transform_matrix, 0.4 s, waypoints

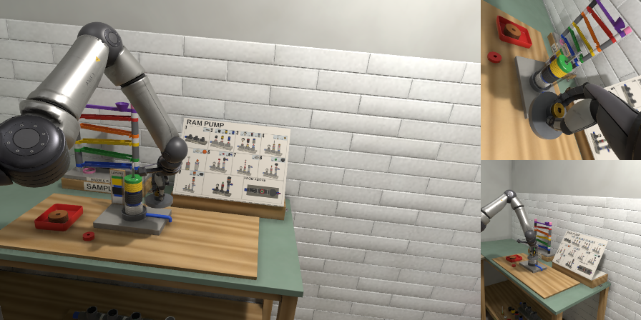R 348 -417 165, 0 0 -100, 100 10 0, 23, tips 13 22 104, 20 58 105, 5 58 105, -8 36 47. Base. Camera -521 -266 611, 85 -40 -34, -40 -91 9
matrix: -0.099 0.995 0.000 0.348 0.995 0.099 -0.003 -0.417 -0.002 0.000 -1.000 0.165; gripper: 0.023; thumb: 0.013 0.022 0.104; index: 0.020 0.058 0.105; middle: 0.005 0.058 0.105; ring: -0.008 0.036 0.047
base: 0.000 0.000 0.000

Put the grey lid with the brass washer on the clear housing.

matrix: -0.320 0.947 -0.006 0.443 0.947 0.320 -0.002 -0.402 0.000 -0.006 -1.000 0.285; gripper: 0.008; thumb: 0.014 0.031 0.102; index: 0.020 0.053 0.104; middle: 0.005 0.053 0.104; ring: -0.008 0.035 0.047
